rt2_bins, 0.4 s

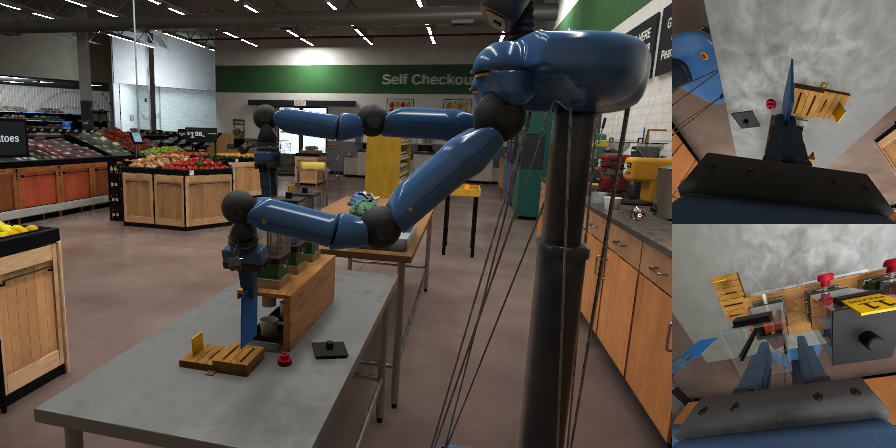R 717 -1 452, -6 1 -100, -1 -100 -1, 37. L 623 358 257, 2 -30 -95, 100 0 2, 3. Base. Camera 149 1434 634, 24 -96 -18, -97 -25 3

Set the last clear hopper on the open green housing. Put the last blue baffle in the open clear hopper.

0 134 158 152 167 123 105 146 128 128 128 128 128 128 254 128 128 128
